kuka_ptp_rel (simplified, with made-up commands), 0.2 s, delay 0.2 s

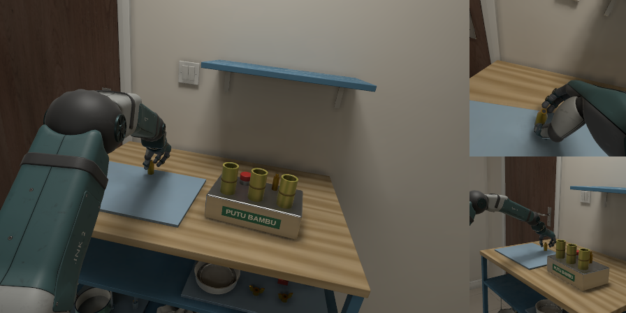R joints -29 41 72 23 39, 693 391 47, 1 44 -90, 100 -2 0, 34, tips 15 23 124, 24 72 125, 6 72 125. Torso joints 477. Camera 39 -225 458, 84 39 -37, 46 -88 12

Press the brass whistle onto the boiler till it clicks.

PTP_REL {A1 -0.04, A2 0.06, A3 0.00, A4 -0.05, A5 0.03}
GRIP(35.6)
